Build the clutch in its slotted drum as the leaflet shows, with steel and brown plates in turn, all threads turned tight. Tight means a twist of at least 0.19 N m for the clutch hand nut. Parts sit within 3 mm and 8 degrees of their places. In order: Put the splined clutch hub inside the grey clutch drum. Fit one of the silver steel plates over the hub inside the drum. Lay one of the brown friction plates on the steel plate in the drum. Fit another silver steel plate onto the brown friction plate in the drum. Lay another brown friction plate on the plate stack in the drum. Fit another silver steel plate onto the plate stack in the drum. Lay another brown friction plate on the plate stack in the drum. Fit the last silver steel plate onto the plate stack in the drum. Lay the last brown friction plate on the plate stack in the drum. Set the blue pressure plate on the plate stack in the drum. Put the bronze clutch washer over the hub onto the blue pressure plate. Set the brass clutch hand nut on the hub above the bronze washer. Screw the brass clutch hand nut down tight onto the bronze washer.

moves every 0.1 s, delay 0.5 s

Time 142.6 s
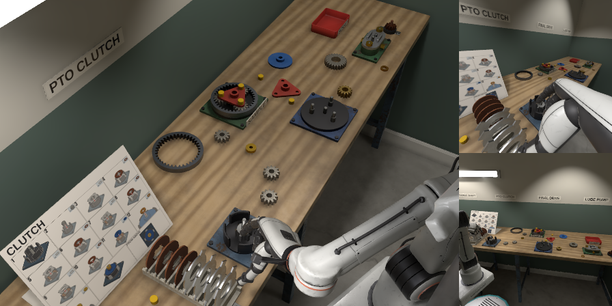C548 R511776417448584514511491599080t521498677i522635678m509562605r486557593l470556585e636697418

R500506491502506503500
R501504498500502501500
hold
hold
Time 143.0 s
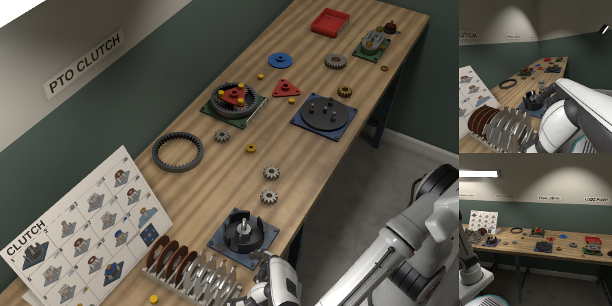C548 R510780403442570541546487588080t521498677i522635678m509562605r486557593l470556585e611696404

hold
hold
hold
R500500501
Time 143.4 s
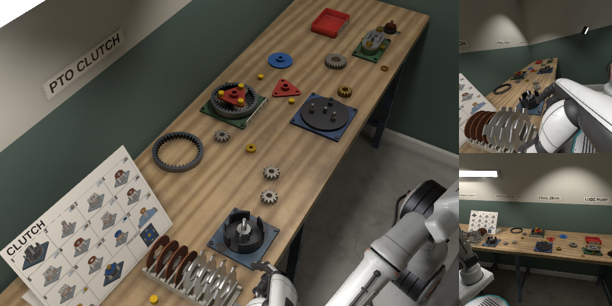C548 R509782399442566549555487582080t521498677i522635678m509562605r486557593l470556585e601698396

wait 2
R494509506
R487518510
R482524513500499500500
R482524513
R486519511500499500500
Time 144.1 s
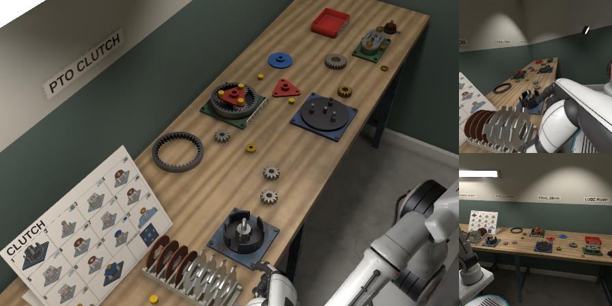C548 R509782399443566548555487583080t521498677i522635678m509562605r486557593l470556585e601698396

R491512507
R496506504
R499502502
hold
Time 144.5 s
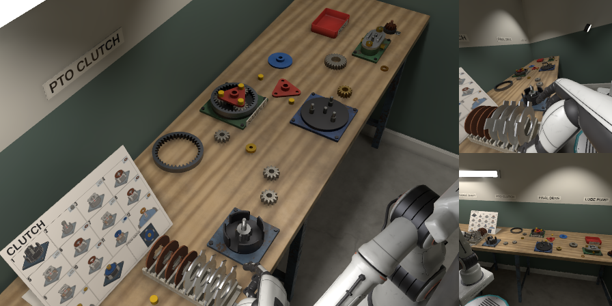C548 R503790404443566548554487583080t521498677i522635678m509562605r486557593l470556585e596700394

hold
hold
hold
R501499500t500503500i500498500
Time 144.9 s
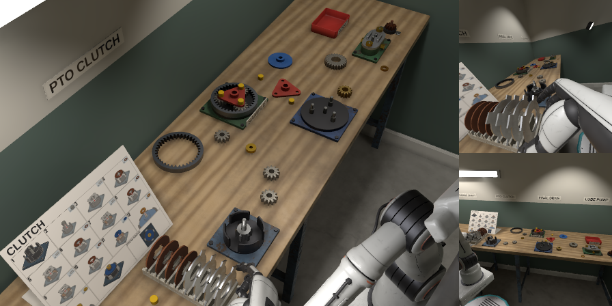C548 R499795406442566548554487583080t521498677i522635678m509562605r486557593l470556585e592702392

R502498499t500505500i500496500
Ri500496500
Rt500504500i500496500
Rt500504500i500496500
Rt500504500i500496500
Rt500504500i500496500
Rt500499500i499500500
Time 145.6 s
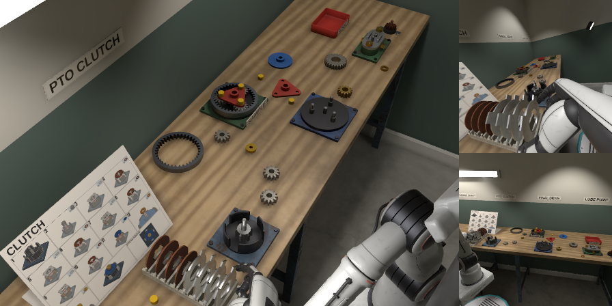C548 R500795406442566548554487583076t521500677i522633678m509562605r486557593l470556585e592702392

Rt500503500i500497500m500500499r500500499l501500499
Rt500508500i500493500m500499495r500500496l501500496
Rt500509500i501491500
R501498501t500510500i500491500m500500495r500500496l501501496
R501491501t500510500i500490500m500500495r499500496l501501496
R502482502r499500496
R505472508498500499500m500500496r500501496l500500497
R509468517495500498500i501491501m500500496r500501496l500501497
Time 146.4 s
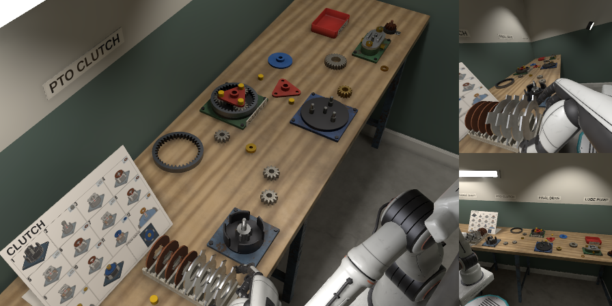C548 R500795406442566548554487583067t521506677i521627678m509562604r486557592l470556584e592702392

R517475531491501495500
R523486544489502493500m500500496r500501496l500501497
R522492551487502489500
R517494552485502485500m500501497r499501497l500501497
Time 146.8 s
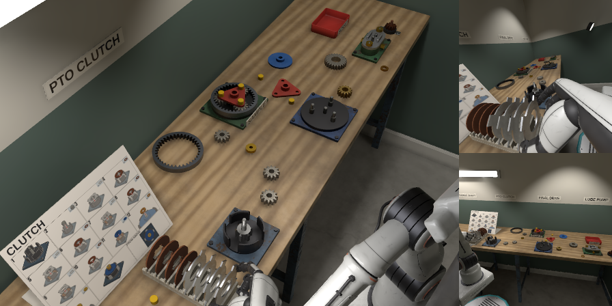C548 R500792406442566548554487583066t520506676i521626678m509562597r486557587l470557578e594701393

R507495549484502479500
R498498545484501476500m500502498r499502499
R492501542484501474500
R490502540484501474500
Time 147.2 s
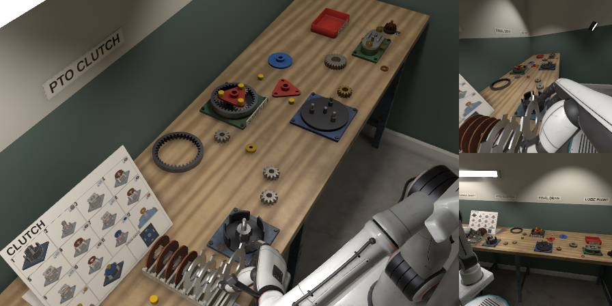C548 R507782418447575539554494584066t520507676i521626678m509562593r486558583l470558575e609696405

R490503537485500475500
R493504534488500479500
R498507527492500486500
R503509519497499493500
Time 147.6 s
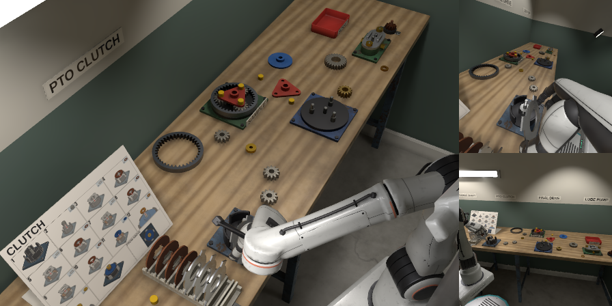C548 R512782438472594519554499584067t520507676i521626678m509563590r486559580l469559572e614695410

R505506509500499498500
R503501503
hold
R501499500
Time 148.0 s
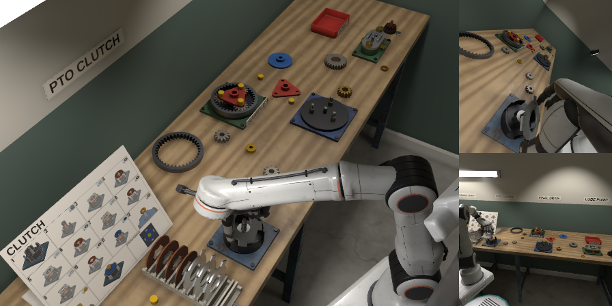C548 R511783452509600495554499584067t521507676i521626678m509564589r485560580l469559572e592700413

hold
hold
hold
hold
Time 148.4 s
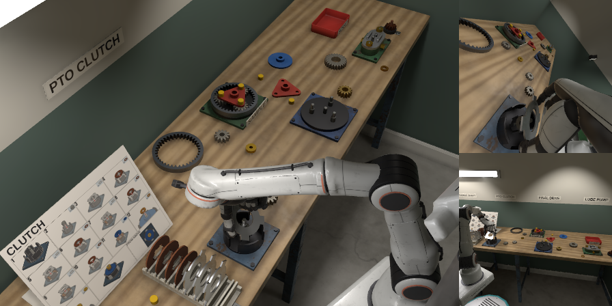C548 R512786458515598491554499584067t521507676i521626678m509564589r485560580l469559572e588701416

hold
R502498499
hold
hold
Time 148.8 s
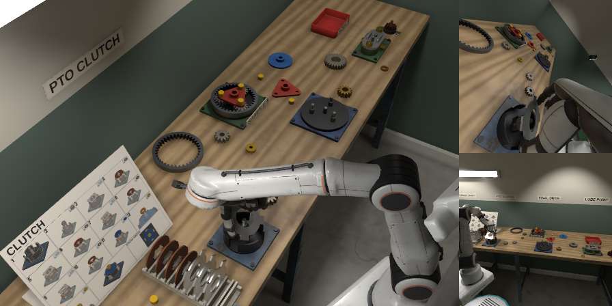C548 R512787458515599492554499584067t521507676i521626678m509564589r485560580l469559572e588701416

R501498500
hold
R501500500
R504507499
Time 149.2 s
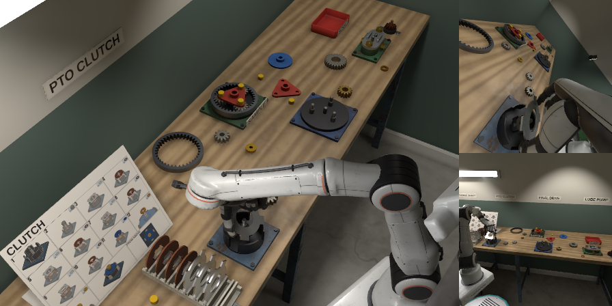C548 R512786458515599492554498584067t521507676i521626678m509564589r485560580l469559572e588701416

R505515499
R502518500
R498517502
R498514502
R500511501
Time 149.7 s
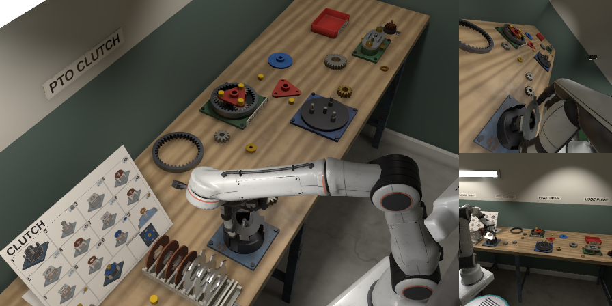C548 R512786457515599492554498584067t521507676i521626678m509564589r485560580l469559572e588701415

R501506501500500500500
hold
hold
hold
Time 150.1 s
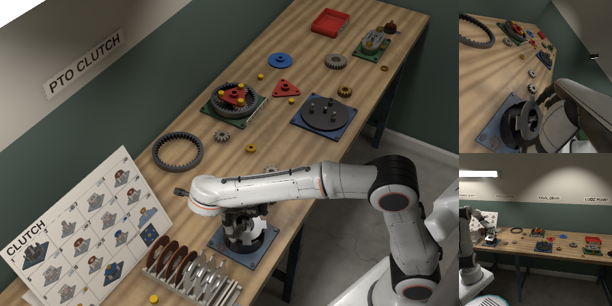C548 R512794457515599492554498584067t521507676i521626678m509564589r485560580l469559572e586702416

Rt500505500i500495500
R501498500t499500500i500499500
Rt500499500i500501500
R501497500t500498500i500502500
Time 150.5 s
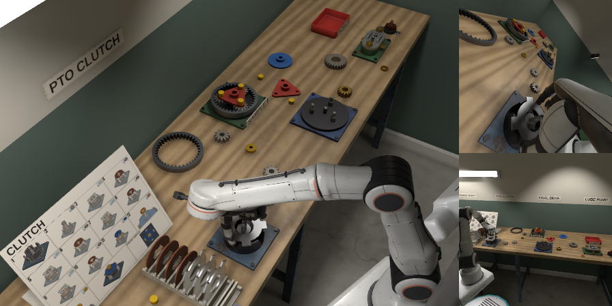C548 R512798458516598492554498584068t521507676i521626678m509564589r485560580l469559572e585703416

R501492500500499501500t500498500i500502500
R501487499500497501500t500497500i500503500
R502488499500491503500t500491500i500508500m500498506r500499502l501498504
R503493499501483505500t500487500i500513500m500499508r500497509
R504495499502477506500t501489501i501512500m500499508l501498509
R503495499502475507500t500492500i500508499m500500509r500499505l501498507
R503495499501475508500m500500508r500500503l500500504
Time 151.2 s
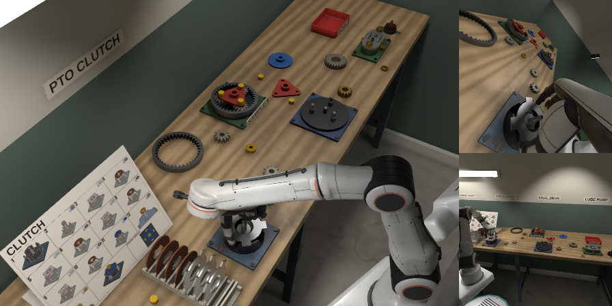C548 R512796458515599492553498585071t521504676i521628678m509564589r485560580l469559572e585702416

R503495500501477507500t500498500m500500507r500500503l500500502
R503496500501481506500l501500503
R503497500501486505500r500500503l501500502
R502498500501493503500r500500503l501500502
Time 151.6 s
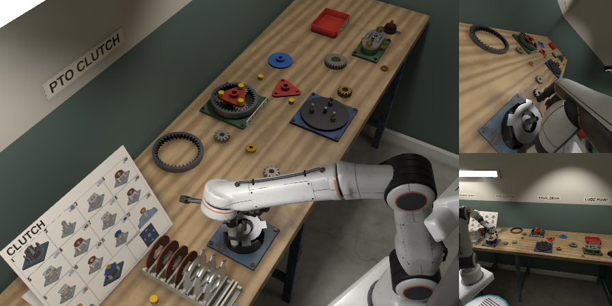C548 R512793458511599497532500595090t521492676i521642678m509563596r486557587l469557577e596698414

Rl500500501
hold
hold
hold
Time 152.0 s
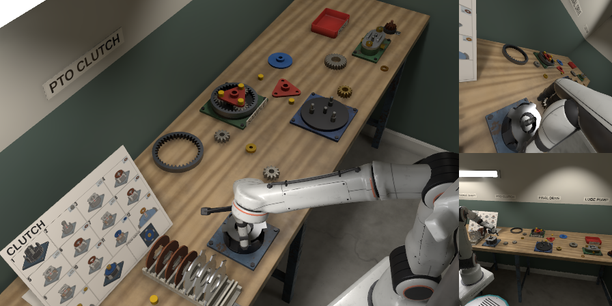C548 R512792457502600500498500600095t521488676i521645677m509562605r486557591l469556583e613695411

Ri502501500m499499506
Rt500499500i506502500m498504529
Rt500497499i509503499m498534559
Rt500497499i509503500m500567562
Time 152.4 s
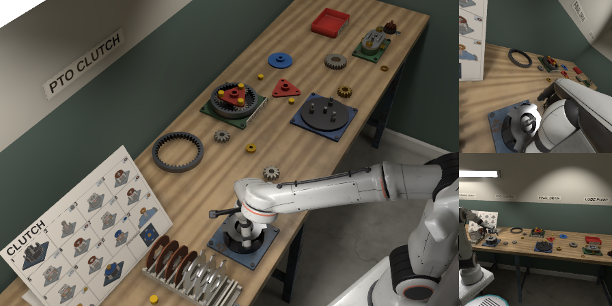C548 R512791457500600501492499600095t521488676i521645677m509562605r486557594l469556585e617695411

Ri507503499m502580541
Ri504504499
Rm501527502
hold
Rm500503500
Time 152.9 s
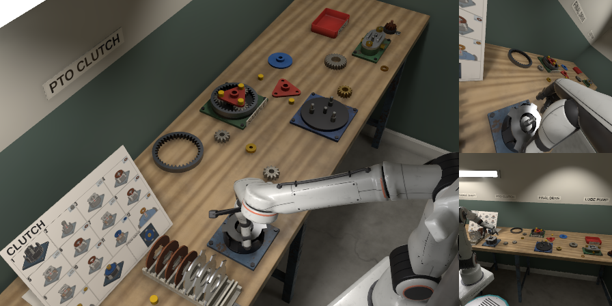C548 R512791457500600501492499600104t521486676i528645678m507577652r486557594l469556585e617695411

R501501500t500503501i500497501m500498499
R501508500500499501500m500497499
R501515500i500497501
R501516500m500499500
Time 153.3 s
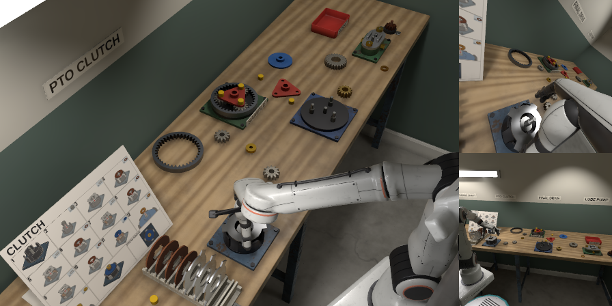C548 R512791457500600501492499600137t521485675i534649677m509648678r486557594l469556585e617695411

R501513500
R501507501
hold
hold
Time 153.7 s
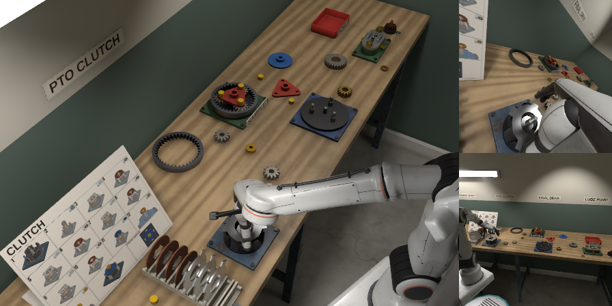C548 R512794457499600501491499600137t521487676i534646678m509646678r486557594l469556585e617695411

hold
R501500500
hold
hold
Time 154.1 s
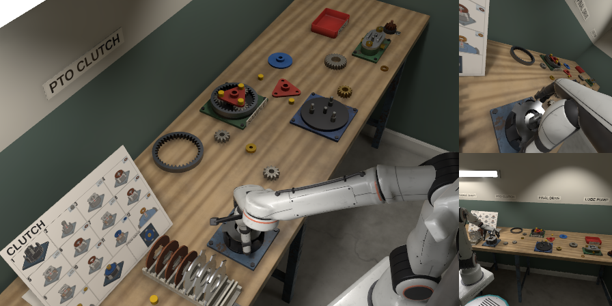C548 R512799457499600501491499600137t521488676i534645678m509646678r486557594l469556585e615695411

hold
Rt500505500i500496500m500494500
hold
Rt500505500
Rt500499500i500497499m500499500
Ri500495500
Rt500503500i501500500
Rt500510502i500500501m500497501r500500499l501500499
Rt500515502i500498501m500494500r500500496l501501496
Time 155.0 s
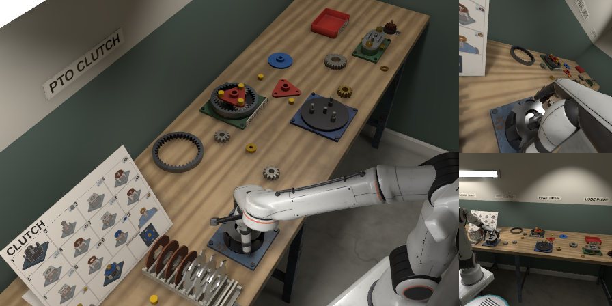C548 R512799457499600501491499600129t521491676i533642678m509641678r486557594l469556585e615695411

Rt500515502i499493501m500492500
Rt500513502r500500496l501501496
Rr500500496l501501497
Ri500494502r500501496l501501497
R501498500500498500500m500493501r500501496l500501497
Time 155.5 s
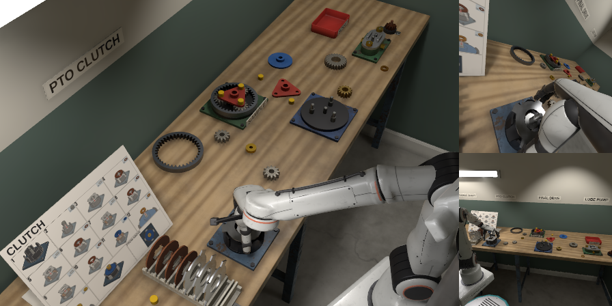C548 R512799457499600501491499600128t521492676i534641678m509641678r486557594l469556585e615695411

R501496500500495500500r500501496l500501497
R501495500500489500500
R501496501500482501500r500501496l500501497
R502498501500477501500
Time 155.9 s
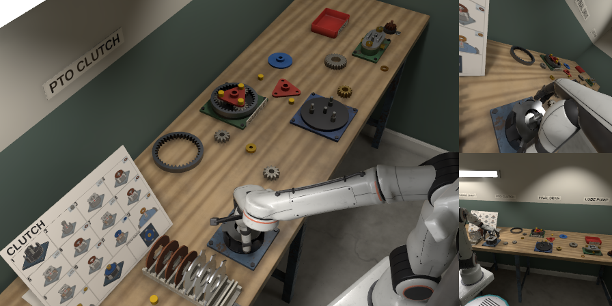C548 R512799457499600501491499600125t521494677i533640678m509640678r486557588l470557580e615695411

R502498501500474501500i499494501r499501497l500501497
R501498501500473501500
R501498500500472500500r499502498
R501498500499474500500
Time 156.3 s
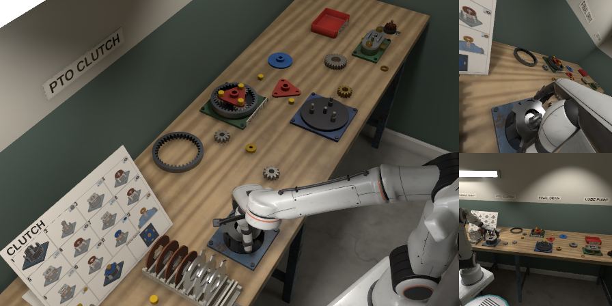C548 R512798457499600501483499599125t521494677i534640679m509640678r486558584l469559576e618695411

R501498500499476501500
R501498501500480502500
R501497501500485502500
R501497501500490501500
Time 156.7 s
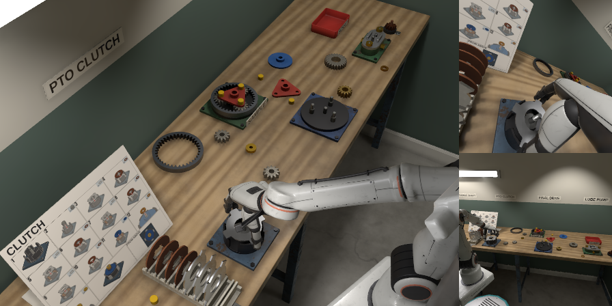C548 R512798457499600501447499585125t521494677i533640678m509640678r486559580l469560573e627696409

hold
R501499500499499500500
hold
hold
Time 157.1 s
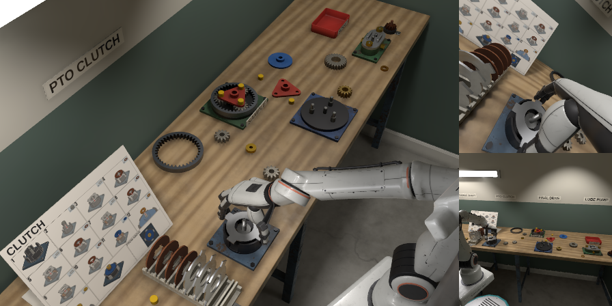C548 R512798457499600500421499561125t521494677i533640678m509640678r485560579l469560572e631696406

R501499501500500501500
hold
R501499500
hold
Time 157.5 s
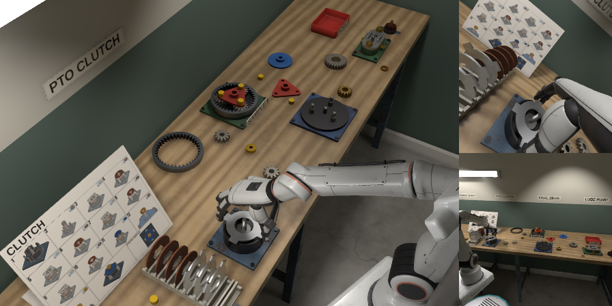C548 R512798457498600500415499553125t521494677i533640678m509640678r485560579l469560572e632696405

hold
R501501499501501500500
R500502499
R500501500
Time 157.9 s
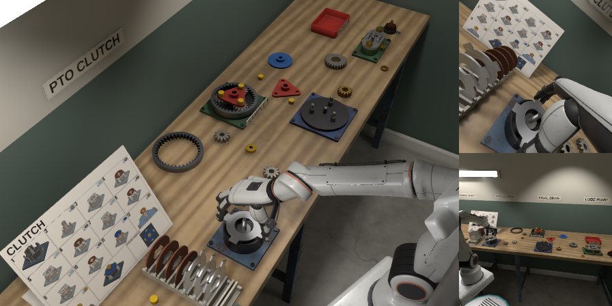C548 R512798457498600500415498553125t521494677i533640678m509640678r485560579l469560572e632696405

R500500501
R501500501
R501500501
R501501500
R501503499
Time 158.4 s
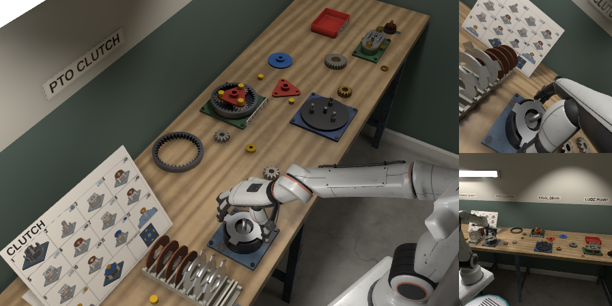C548 R512799457498600501416498554125t521494677i533640678m509640678r485560579l469560572e632696405

R501505499
R501506500
R501508501
R501510501
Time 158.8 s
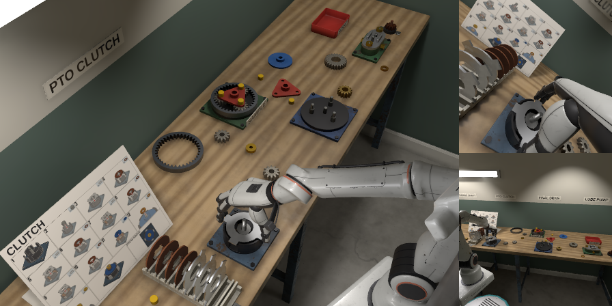C548 R512799457498600501416498554125t521494677i533640678m509640678r485560579l469560572e631696406

R501511500
R500510500
R501507500
R501504500
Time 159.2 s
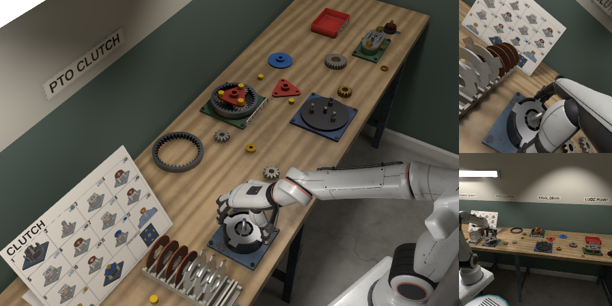C548 R512802457498600501416498554125t521494677i533640678m509640678r485560579l469560572e630696406

R501501500
hold
hold
Rt500508501i500496501m500496500
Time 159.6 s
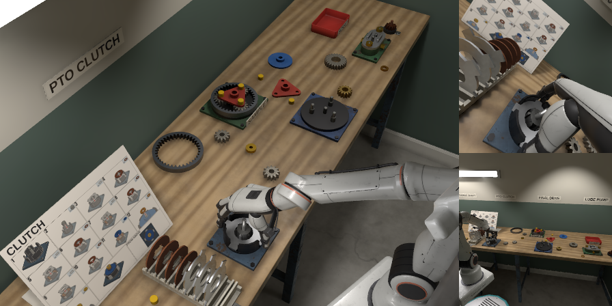C548 R512806457498600500416498554125t521494677i533640678m509640678r485560579l469560572e628696407

Rt500501500i500499500m500499500
Rt500499500i500501500m500501500
R501498500t500499500i500502500m500502500
R501489500t500499500i500501500m500503500
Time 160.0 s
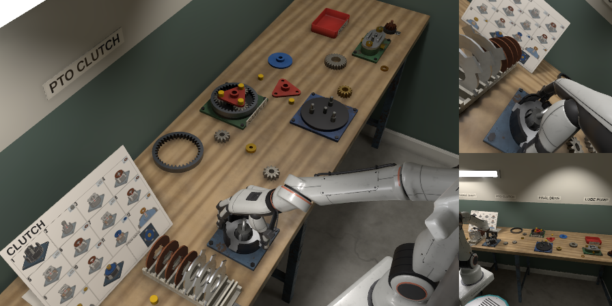C548 R512808457498600501416498554125t521494677i533640678m509640678r485560579l469560572e628696407

R500478500t500498500i500503500m500503500
R500465501499498500500t500495499m500505500r500499502l501498503
R501459501497495500500i500503500r500499505l500498504
R500466501495492501500t500497500i500502500r501496507l501497508
R497478501494489502500t500498500r500498509l500499504
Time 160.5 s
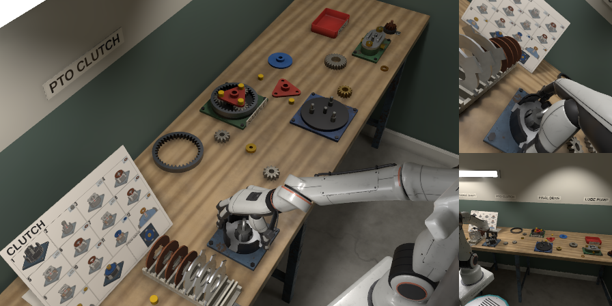C548 R512807457498600501416498554129t521492676i533642678m509642678r485560579l469560572e628696407

R496483501493487503500r500500506
R496484501492487503500r500500506l501500502
R490483500493484503500r500500503
R476481497495477502500r500500503l501500502
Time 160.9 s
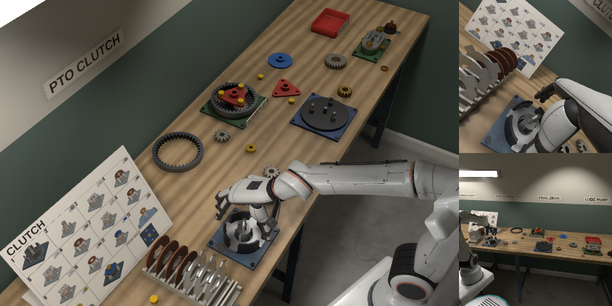C548 R512794457497600499414498551137t521488676i534645678m509646678r486559582l469558575e633696404

R464481493497471501500r500500502l500500502
R456484490498467500500l500500502
R451487486499466501500
R450492483500467502500l500499502
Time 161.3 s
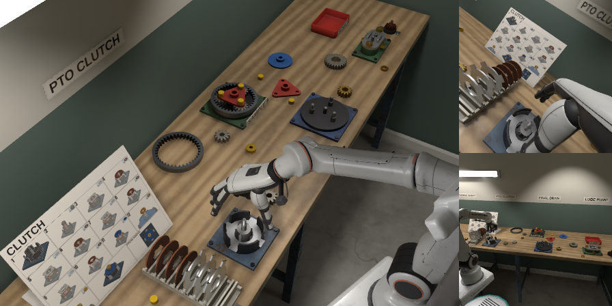C548 R511786457495599489406499535137t521486676i534646678m509647678r486558590l469557579e630696404

R452497480502468503500
R453502478503469504500l501499501
R454506476504470505500
R457509476504472505500
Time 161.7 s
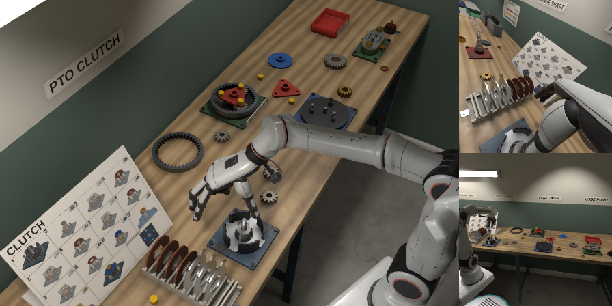C548 R497778454500599484400499494137t521486676i534647677m509647678r486557594l469557582e613696415

R462510477504476505500
R470509481503481505500
R480506487502487504500
R490502493501493503500
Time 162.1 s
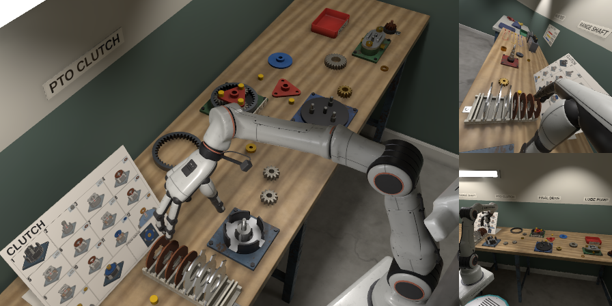C548 R475776446505599490415499447137t521486676i534647677m509647678r486557594l469556584e588703427

R497500498
hold
hold
R501499500500500500500
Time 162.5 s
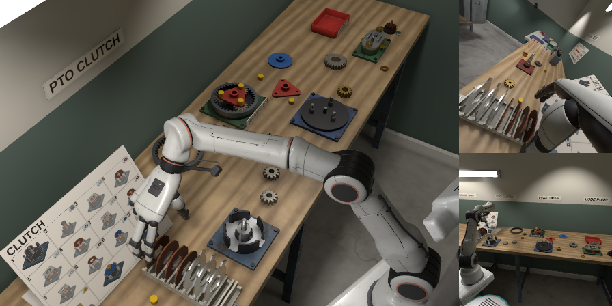C548 R457780437502600498441499419137t521486676i534647677m509647678r486557594l470556584e568715431

hold
hold
hold
hold
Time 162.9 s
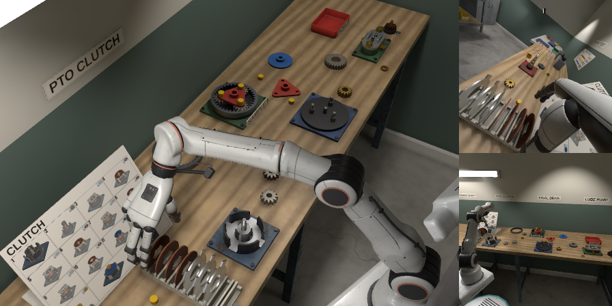C548 R454781436499600499447499415137t521486676i534647677m509647678r486557594l470556584e564718431

Ri498501500m499488500
Rt500499500i494501500m498458491
Ri490501499m498426461
Rt500499500i490501499m501431440
Rm505460440
Rt500499500m503488470
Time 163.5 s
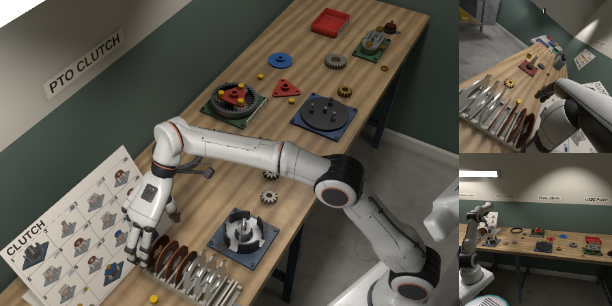C548 R454781436499600499447499415137t521486676i534647677m509647678r486557594l470556584e564718431

Rm500497487
Rm500499495
R501501500t500504501i500497501m500500495
R499507501500500497500t500509502i500491502
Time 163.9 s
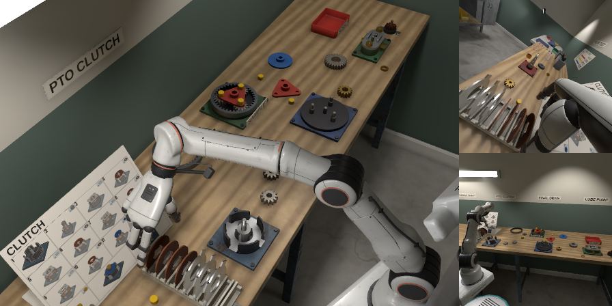C548 R454781436499600499447499416105t521485675i524648677m506574642r486557594l470556584e564718431

R496515502500500494500t500513502i500489502
R493522503500501492500t500505501
R493525504500501492500t500501500i500495500
R495525503500500494500
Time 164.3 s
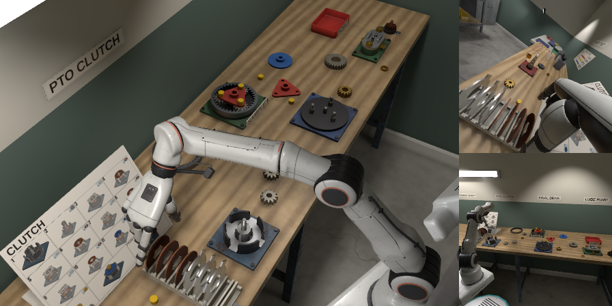C548 R454781436499600499447499416100t521484675i521649676m509561608r486557594l470556584e564718431

R498522501500500497500
R500516500
R502511500t500501499
R502505500t500503500
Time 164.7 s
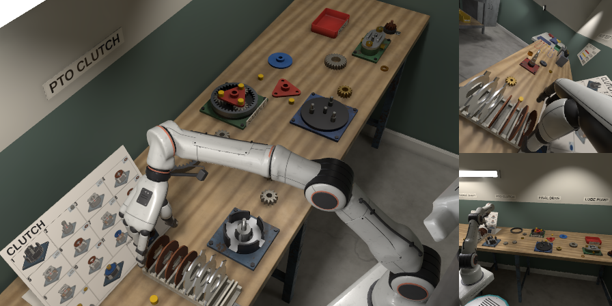C548 R452787437507600499446503416084t521495677i522638678m509562606r486557594l470556584e558724433

R501501500t500504500
Rt500501500i500497500r500500499
Rt500505501i500493501m500500497r500500497l500500498
Rt500501500i500499500m499500500r499500500l500500501
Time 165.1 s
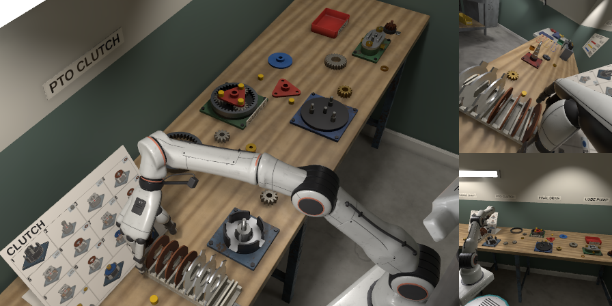C548 R451797437514599498446506416084t521493677i522635678m509562606r486557594l470556584e553731434

Ri500503500m500500501r500500501l500500501
Rt500499499
hold
Rt500501500i500498500
